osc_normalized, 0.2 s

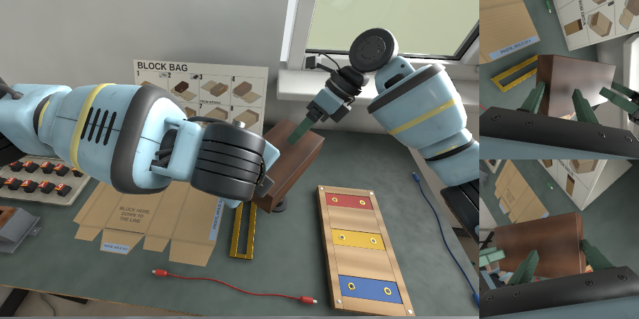R 566 -145 215, -6 47 -88, 79 -52 -33, 80. L 439 -32 213, 53 -21 -82, 56 -64 52, 53. Base. Head 0 49. Camera 176 -1 563, 66 0 -75, 0 -100 0

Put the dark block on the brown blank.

[0.000, 0.000, 0.000, 0.000, 0.000, 0.000, -0.42, 0.000, 0.000, 0.000, 0.000, 0.000, 0.000, 0.09, 0.005, 0.043, 0.009, 0.000, 0.000]
